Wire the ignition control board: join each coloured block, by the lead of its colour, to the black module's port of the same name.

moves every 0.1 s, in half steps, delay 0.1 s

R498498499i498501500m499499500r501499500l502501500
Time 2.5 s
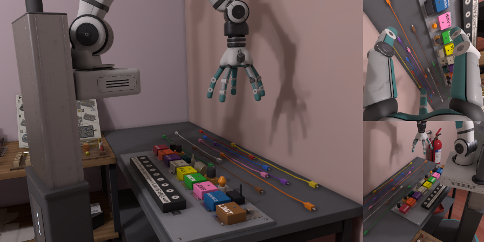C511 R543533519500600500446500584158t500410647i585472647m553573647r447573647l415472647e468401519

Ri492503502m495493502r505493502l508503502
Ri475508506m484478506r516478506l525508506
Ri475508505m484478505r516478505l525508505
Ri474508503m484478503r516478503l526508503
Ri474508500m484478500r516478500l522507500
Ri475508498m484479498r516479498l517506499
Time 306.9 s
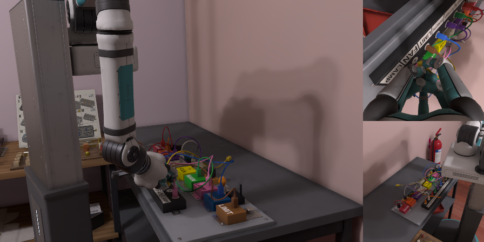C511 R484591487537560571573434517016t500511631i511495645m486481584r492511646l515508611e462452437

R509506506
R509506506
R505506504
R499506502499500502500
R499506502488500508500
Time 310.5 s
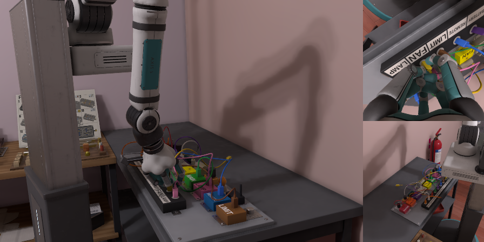C511 R485594487521590538584464539020t500511630i520493647m486481584r489517647l515508610e481437451

hold
R497486497500502500500
R493468491499506497500
R487448484495508496500t500507493
R488430482493508495500
R494412493488494491500
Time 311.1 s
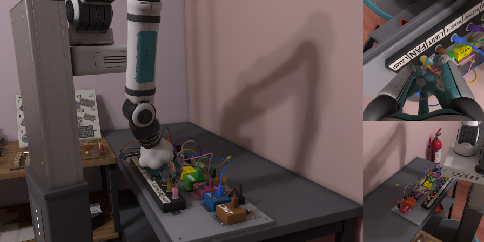C511 R484588485524590536585463537020t500511631i520494647m486481584r489517647l515508610e477431451

R504404510484478485500
R519426533485460483500
R531456551487446484500
R538478556487440484500
R538486556487440484500t500507492
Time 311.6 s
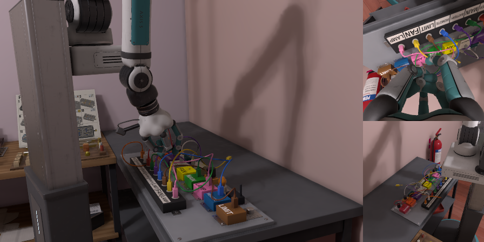C511 R487569489526591532568459561020t500511631i520494647m486481584r489517647l515508611e475410464

R535492553488440482500t500507492
R535492553488440482500
R534494555490440483500
R534494555490442481500
R532496554490442481500
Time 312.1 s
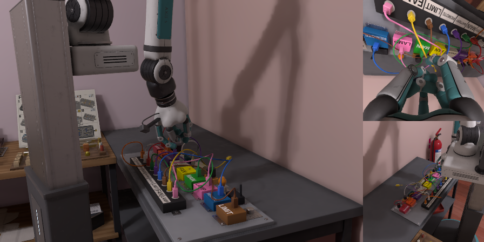C511 R497566504521591535517462591020t500511631i520494647m486481584r489517647l515508611e486407480

R532496554489442478500
R534498555489442478500t500507492
R536498555489442478500
R536498555490442477500
R534498555490444477500
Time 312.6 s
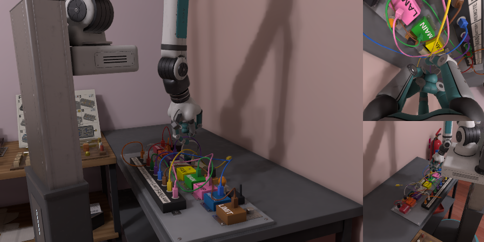C511 R506566519519591537461473588020t500511632i520494647m486481584r489517647l515508611e494407496

R534500555491444475500
R535500557493444475500
R536500560493444475500
R537502558491444473500t500507492
R536504560490444472500
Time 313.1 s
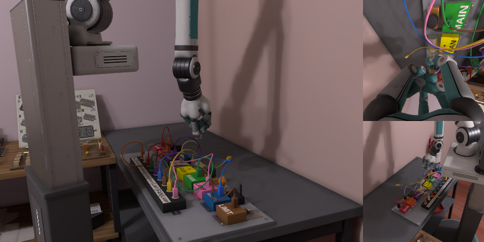C511 R516566534519590539417493556020t500511631i520494647m486481584r489517647l515508611e499408510

R538504561490444470500
R538504561492444471500
R538508561492446471500
R539512563490446470500
R542520566491446468500t500507492
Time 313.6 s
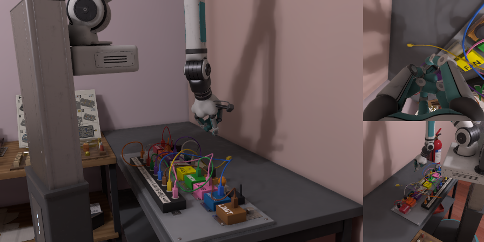C511 R527568551522588542402521507020t500511631i520494647m486481584r489517647l515508611e502411524

R542542566492450471500
R541564564494456476500
R533572552497470486500
R523568535499484493500
R512552520499492497500
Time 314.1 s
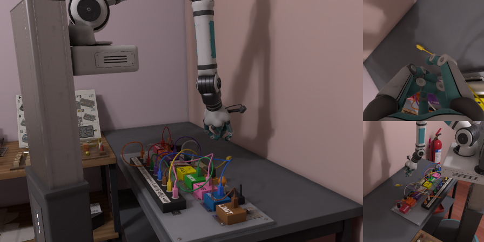C511 R538581569523586546415540466020t500510632i520494647m486481584r489517647l515508611e509426537

R506536513
R502518505t500507492
R500506500500500500500
R499498497
hold
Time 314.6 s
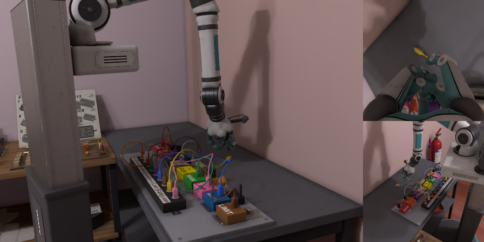C511 R540590572522586546417541462020t500511631i520494647m486481584r489517647l515508611e512435540

hold
Rt500507492
hold
R497498497t500507492
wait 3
R504510512508504497500
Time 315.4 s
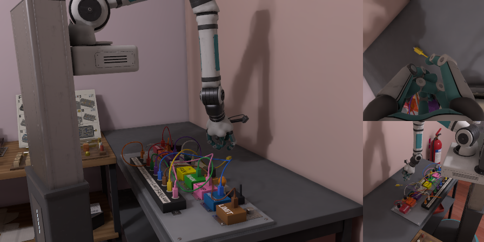C511 R540590572522586546417541462020t500511631i520494647m486481584r489517647l515508611e512435539

R509526527514508491500
R514544540522512487500t500507492
R517552548525516486500
R514552540520514487500
R510546528514510491500
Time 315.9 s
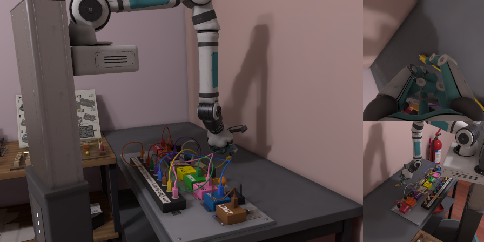C511 R544599581534576556418553478020t500511631i520494647m486481584r488517647l515508611e515448543

R507534516509504495500
R503520508t500507492
R501506503
Rt500507492
hold
Rr499502501
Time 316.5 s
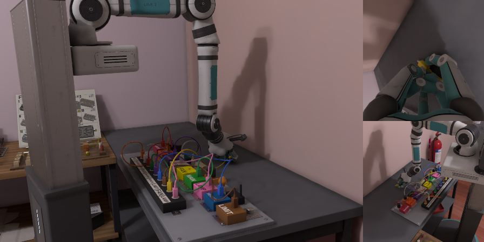C511 R545606585538572559419557483019t500510632i519493646m486481584r488516646l515508611e515459546

Ri490504500r506492500
Ri484506493r509488496
Ri482507490r509488494
Rt500507492i479507486r506492495
Ri480508485
Ri481510485
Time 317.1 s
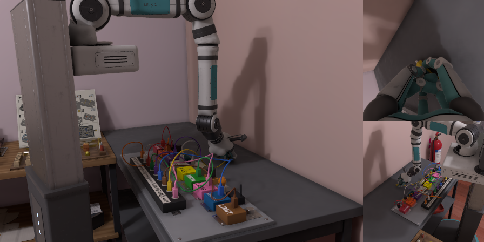C511 R545606585538572559419557483017t500511630i508495644m486481584r490511647l515508611e515459546

Ri485511486r509491493
Ri487511489
Ri489510491r512489492
hold
hold
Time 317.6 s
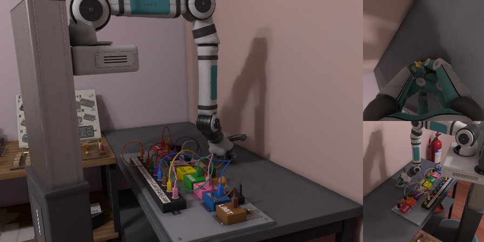C511 R545606585538572559419557483018t500511631i505496642m486481584r487512648l515508610e515459546

hold
Ri493506495r509492495
Rt500507492i510497500r500500501
Rr500500499
Ri510496500r500500499
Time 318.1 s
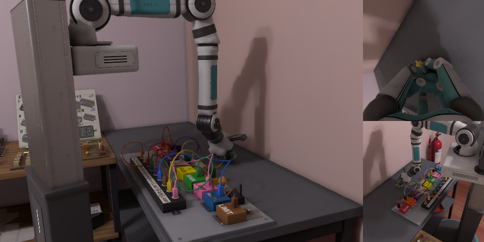C511 R545606585538572559419557483018t500511631i509495642m486481584r487512649l515508611e515459546

Rt500507492i512496501
Ri508498504r500502500
Ri504501504r500503500
Ri500502503r501503499
Rr500503499
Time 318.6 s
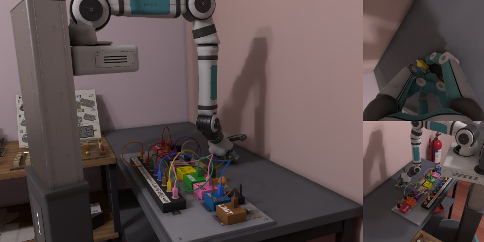C511 R545606585538572559419557483019t500511631i521492646m486481584r488514648l515508611e515459546

Ri498501501
hold
Rt500507492
Ri499501500
Ri500502500
hold
R499490497
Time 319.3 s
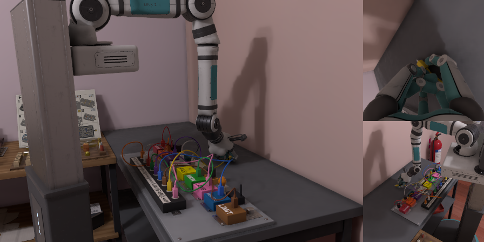C511 R545606585538572559419557483020t500511631i519494647m486481584r488516647l515508611e515459546

R497476497i501501500
R494462489497500503500t500507492
R487454478491500505500i500499500
R480444464486500509500
R472442457480500513500
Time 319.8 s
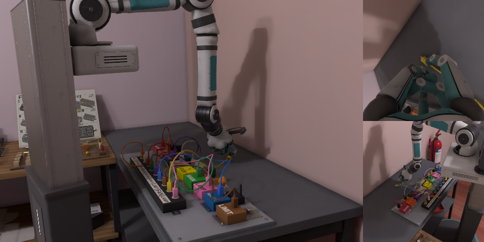C511 R543598582536575556418554480020t500511631i519494647m486481584r488516647l515508611e515451545

R475456460480498513500
R481478471486498509500t500507492
R493502486491498505500
R500516500t500507492
R503514503
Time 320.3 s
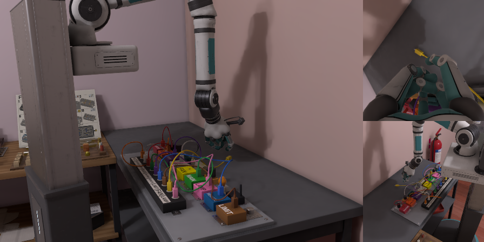C511 R539591574529584545414544473020t500511631i519494647m486481584r488516647l515508611e512437543

hold
R498498499
hold
R499500502
R504508510505502498500t500507492
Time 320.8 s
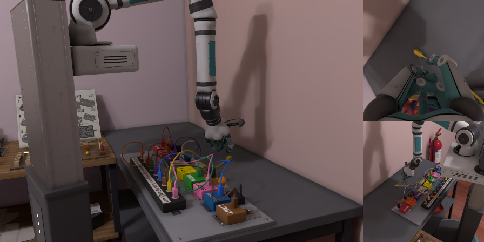C511 R539593575529584545414544473020t500511631i519494647m486481584r488516647l515508611e512439543

R510518523511504494500
R517530537518506488500
R522540543521508485500
R520542536518506488500
R514538525512504492500t500507492
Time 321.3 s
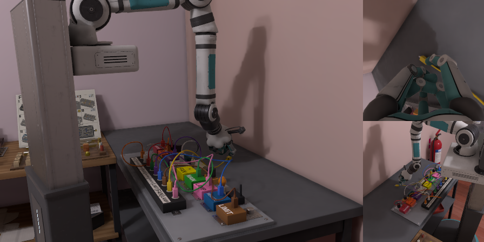C511 R544600583537575554417553483020t500511631i519494647m486481584r488516647l515508611e514450547

R508528512507502494500
R502516505t500507492
R502506501
hold
Rr501501500
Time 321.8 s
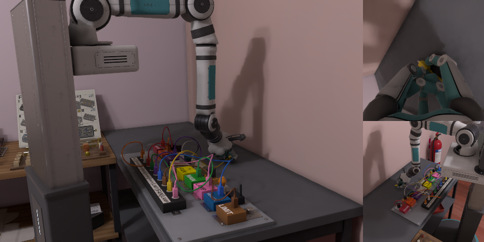C511 R546606586540572557419557486019t500510632i518494646m486481584r487516646l515508611e514459549

Ri502500501
Ri490504499r508492499
Rt500507492i485506494r511488494
Rr509490495
Rr507492495
Ri492504495
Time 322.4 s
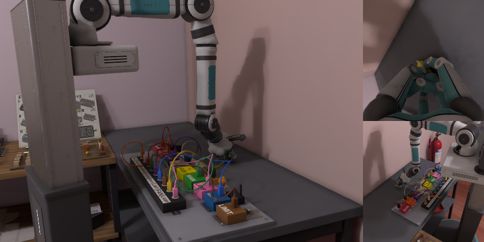C511 R546606586540572557419557486016t500511631i512495646m486481584r491511646l515508611e514459549

hold
Ri492505496
hold
hold
hold
